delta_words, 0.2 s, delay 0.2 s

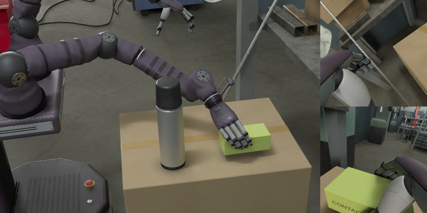R 226 937 1348, 50 86 -10, 14 -19 -97, 75, tips 15 -4 140, 20 86 141, 3 85 141, -13 85 136, -28 86 121. L 7 709 1795, 0 100 0, -99 0 -14, 114, tips 15 24 137, 21 -109 141, 4 -109 140, -13 -110 136, -28 -111 118. Camera 1600, -3 51 86, 100 7 0

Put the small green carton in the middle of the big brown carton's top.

R left 87 up 1 away 73 cw 1 close 15t500528499i500485499m500492499r500496500l500499500 L right 0 tipaway 0
